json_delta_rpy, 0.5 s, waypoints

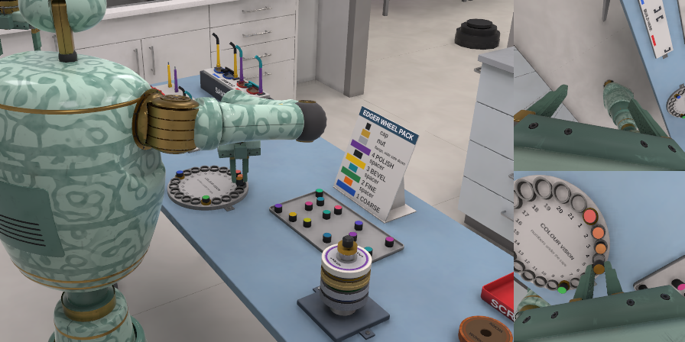R 444 -187 58, -1 0 -100, 55 -84 0, 19. L 394 483 336, 0 0 -100, 23 -97 0, 110. Base. Camera -941 -879 911, 80 37 -47, 42 -91 0

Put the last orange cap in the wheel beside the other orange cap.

{"right": {"position": {"x": 0.5, "y": 0.3, "z": -12.2}, "rotation": {"roll": 0.1, "pitch": -0.1, "yaw": 0.1}, "grip": 0.00}, "left": {"position": {"x": -0.1, "y": 0.0, "z": 0.0}}, "base": {"forward": 0.0, "left": 0.1, "turn_left": 0.0}}
